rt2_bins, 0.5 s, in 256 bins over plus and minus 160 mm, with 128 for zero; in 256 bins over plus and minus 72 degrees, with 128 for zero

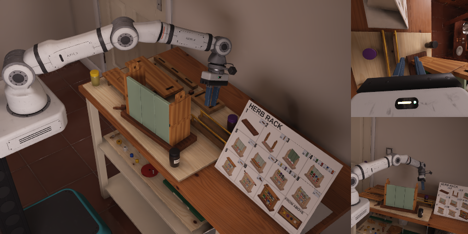R 635 -405 191, -40 -28 -87, -91 0 42, 26. Base. Camera -328 -1443 1310, 46 61 -65, 80 -61 0

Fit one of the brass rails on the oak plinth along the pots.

0 128 128 70 128 128 128 195 128 128 128
